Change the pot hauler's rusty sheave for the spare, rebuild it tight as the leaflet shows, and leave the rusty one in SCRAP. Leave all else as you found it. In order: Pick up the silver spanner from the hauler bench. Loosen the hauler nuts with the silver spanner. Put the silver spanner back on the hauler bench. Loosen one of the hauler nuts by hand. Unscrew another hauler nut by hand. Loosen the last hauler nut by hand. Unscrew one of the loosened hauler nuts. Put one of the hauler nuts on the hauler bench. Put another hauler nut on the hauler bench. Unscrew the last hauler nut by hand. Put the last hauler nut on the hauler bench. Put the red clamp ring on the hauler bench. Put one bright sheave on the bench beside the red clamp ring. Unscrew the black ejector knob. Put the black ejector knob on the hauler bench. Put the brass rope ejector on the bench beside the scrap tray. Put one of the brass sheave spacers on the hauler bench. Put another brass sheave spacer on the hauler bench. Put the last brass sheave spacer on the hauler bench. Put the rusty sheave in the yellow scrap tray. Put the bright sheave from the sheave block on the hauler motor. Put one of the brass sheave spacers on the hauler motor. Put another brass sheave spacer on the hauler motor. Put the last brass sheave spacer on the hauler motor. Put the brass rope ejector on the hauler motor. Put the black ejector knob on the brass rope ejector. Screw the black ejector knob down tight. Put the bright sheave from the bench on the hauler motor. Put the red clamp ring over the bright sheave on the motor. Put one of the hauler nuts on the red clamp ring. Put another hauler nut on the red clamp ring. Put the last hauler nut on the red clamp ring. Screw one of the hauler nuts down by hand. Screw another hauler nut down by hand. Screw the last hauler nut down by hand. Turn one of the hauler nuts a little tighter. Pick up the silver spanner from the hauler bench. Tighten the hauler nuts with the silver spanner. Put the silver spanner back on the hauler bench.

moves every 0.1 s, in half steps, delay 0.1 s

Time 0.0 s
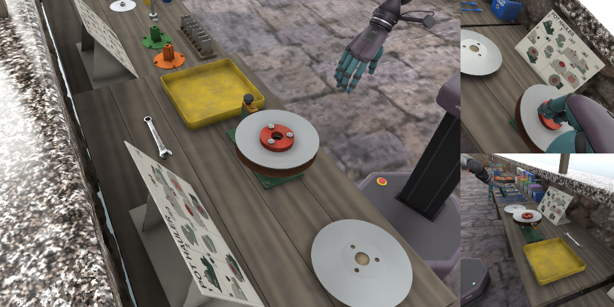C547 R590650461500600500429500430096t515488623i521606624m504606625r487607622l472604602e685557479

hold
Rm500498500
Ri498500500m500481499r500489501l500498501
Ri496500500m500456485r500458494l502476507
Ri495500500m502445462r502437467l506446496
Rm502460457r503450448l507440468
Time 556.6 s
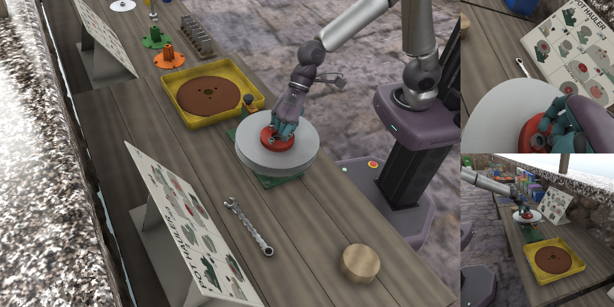C547 R545689444498600497449497414017t517525606i517569607m507544573r490541564l478540557e625600513

R502444502497524505500r500499501
R501440504495536507500l501500501
R495444507493544507500
R488450514493548507500l501499501
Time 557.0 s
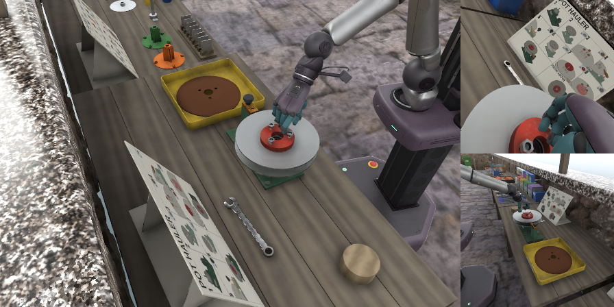C547 R545681444496600496439494421017t517525606i517569607m506544574r490540566l478540559e631598511

R477464522491548508500
R468476528493548507500
R461488533493546507500
R467500530493540507500
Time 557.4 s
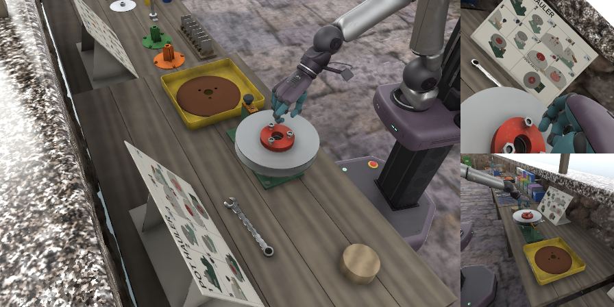C547 R541676447490599494421488440017t517525606i517569607m506544575r490540566l479539560e639595508

R477512522495532507500
R490516512497522505500
hold
hold
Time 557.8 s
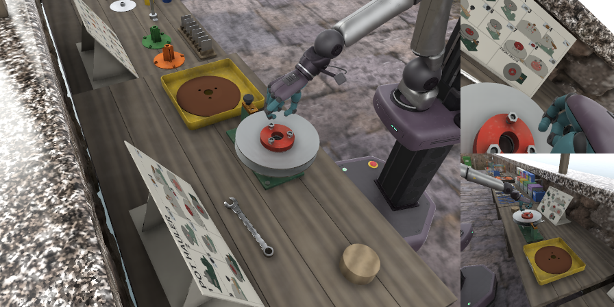C547 R537677450486599493412485454017t517525606i517569607m506544575r490540566l479539560e640595505

hold
hold
hold
Rt503501501i500502501
Rt523513503i499515508m500501513r500500502
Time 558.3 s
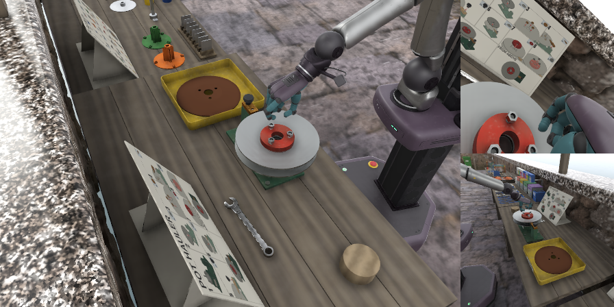C547 R537678450486599493412485456017t517525606i517569607m506544575r490540566l479539560e640595504

Rt542531497i501541508m498523542r499507531l500499511
Rt545549484i505561494m498573546r494546554l493518538
Rt525557471i507551485m499602513r494591536l485559540
Rt498550469i508526487m501580487r494592501l479578514
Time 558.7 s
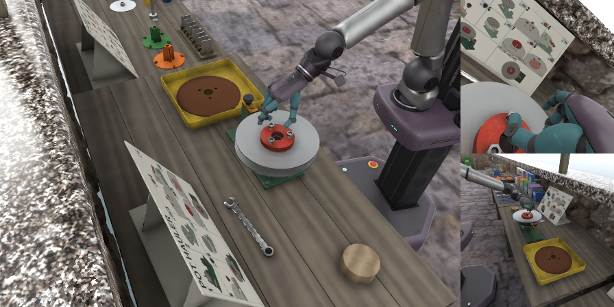C547 R537678450486599493412485456029t566563600i520623612m503591626r489564614l477546589e640595504

Rt488530480i505510492r496557478l484561488
Rt493512489i502503497m500509492r500512492l495522488
Rt497497503i495484514m499486510r500495504l499505496
Rt494481512i491449527m499439519r502460517l502487508
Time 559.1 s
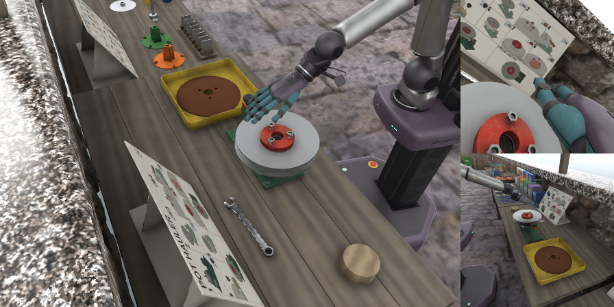C547 R537678450486599493412485456027t560601573i525639601m504649607r483637605l458616591e640595504

Rt483466514i493421523m501404491r505418499l511446509
Rt472457504i497430508m503418456r506415463l517428484
Rt472463495i501457497m501459452r504448450l515443459
Rt480477496i501485497
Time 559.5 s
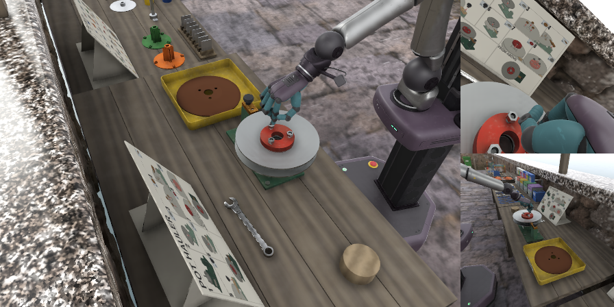C547 R537678450486599493412485456000t537563586i517558627m505547589r489545591l470548589e640595504

Rt490490498i500495498m500499492l504496485
Rt494496497r500500494l501500495
R502506502t497498498m500500499
R502518502498502500500t499500497
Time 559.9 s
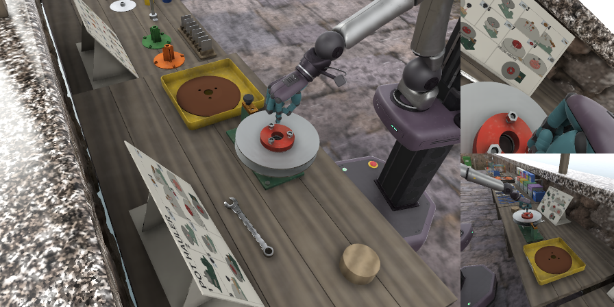C547 R537678450486599493412484456000t522544583i517547624m506544574r490540567l478538561e640595504

R500532502t499500498
R500540502
R496536503t499501498i500502501
R489526504i500502501
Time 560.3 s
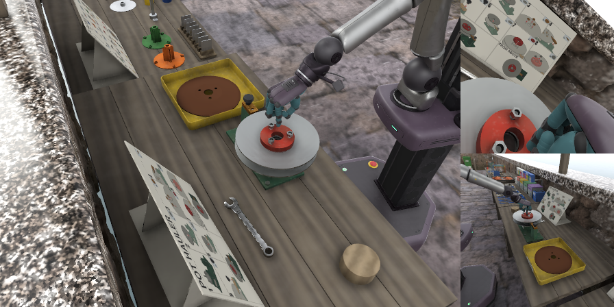C547 R537683450486599493411484456000t521543581i518546624m506543574r490540566l478539560e638596503

R479512506t500501499
R472504505
R471500507
R472498515i499502501
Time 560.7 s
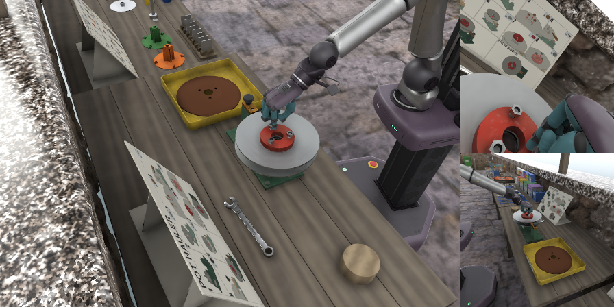C547 R534685450486599492411484456000t521544580i518545624m506543574r490540566l478539560e635597503

R476496526
R482496538
R491498544i499502501
R506498537
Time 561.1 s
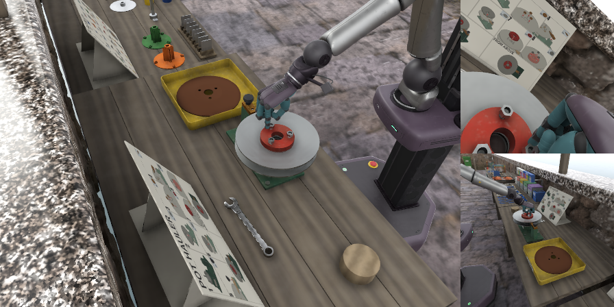C547 R530685453486599493411484457000t521544580i517551625m506543574r490540566l478539560e632598504

R517498526i500498499
R525498514
R527500503i500498500
R529498491
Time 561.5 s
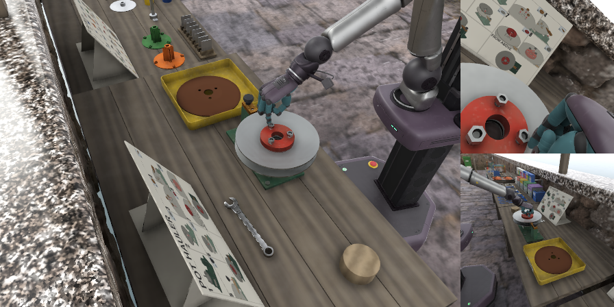C547 R533685457486599493411484457000t521544580i517550625m506543574r490540566l478539560e635597507

R525498481
R518498473
R510498464
R498498466i500502501
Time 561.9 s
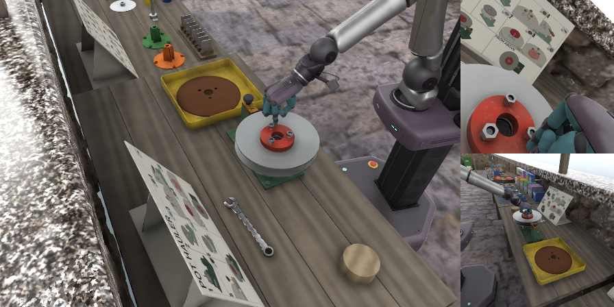C547 R536685454486599492411484457000t521544580i518545623m506543574r490540566l478539560e637596505

R486498476
R477498486
R471498499i499505502
R470498513i499506502
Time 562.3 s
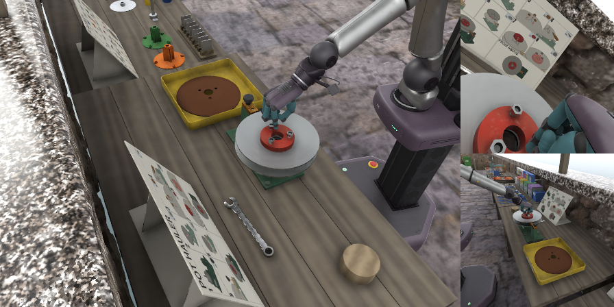C547 R534685450486599493411484456000t521544580i518542623m506543574r490540566l478539560e635597503

R474498525i498507502
R480498538
R489498544i498506502
R505500542
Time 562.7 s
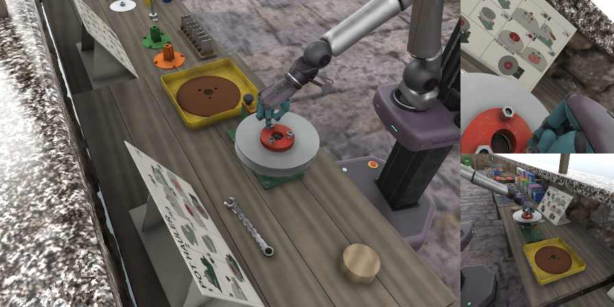C547 R530685454486599492411484457000t521544580i517551625m506543574r490540566l478539560e632598505

R519498527
R525498514i500499500
R527500503i501497499
R527500493
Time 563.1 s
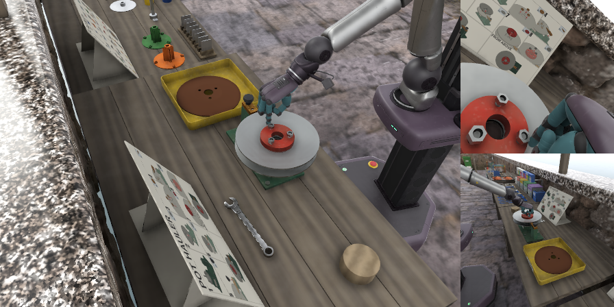C547 R532685457486599492411484457000t521544580i517551626m506543574r490540566l478539560e634597507

R525500481i500498499
R519498470i500498499
R510500464i501496499
R499498462
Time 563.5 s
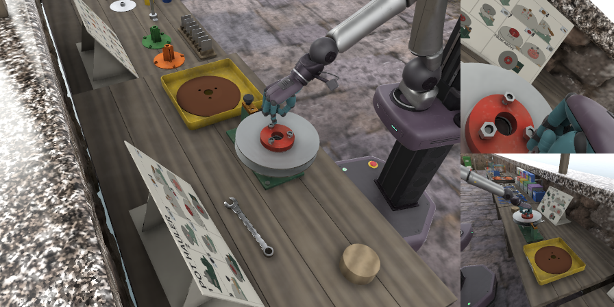C547 R536685454486599492411484457000t521544580i518545623m506543574r490540566l478539560e637596505

R485500474
R478498488i499504501
R474498500
R472498515
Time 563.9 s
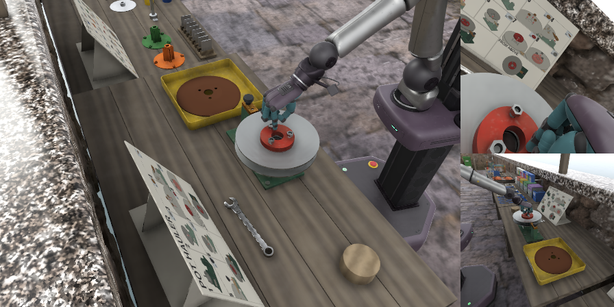C547 R533685450486599493412484456000t521543580i518543623m506543574r490540566l478539560e634597503

R474498527
R480498538
R490498546i499505502
R504500546i499505501
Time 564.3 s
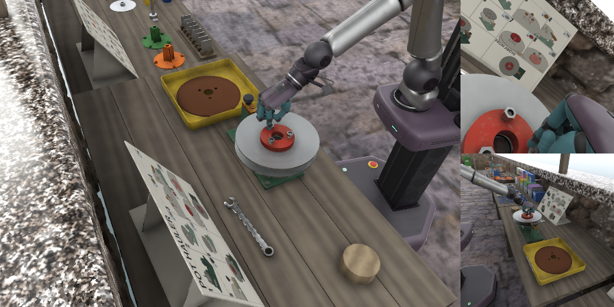C547 R530685452486599492412484456000t521544580i517549625m506543574r490540566l478539560e632598504

R519500529i499502501
R525498514i499501500
R527500503i500499500
R527498493i500498499
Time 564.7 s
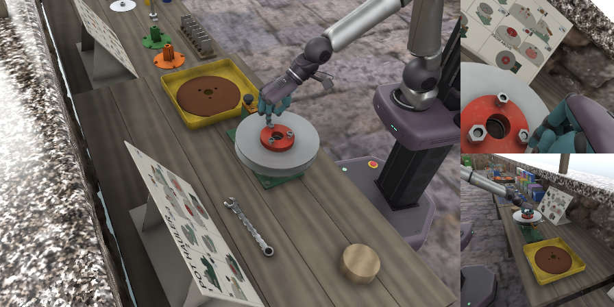C547 R533685457486599493411484457000t521544580i517551625m506543574r490540566l478539560e635597507

R525498481i500498500
R519498470
R510498464i500498499
R498498464
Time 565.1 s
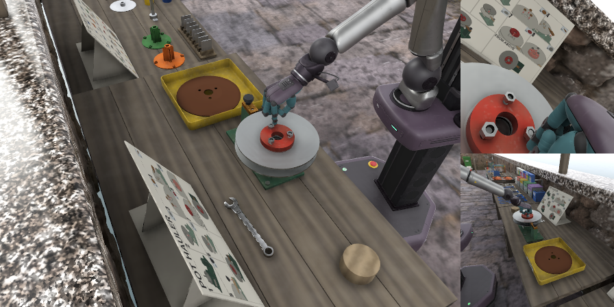C547 R535685455486599493411484457000t521544580i518545624m506543574r490540566l478539560e637596506

R486500476i500501500
R478500488i499505502
R471500499i499507502
R470500513
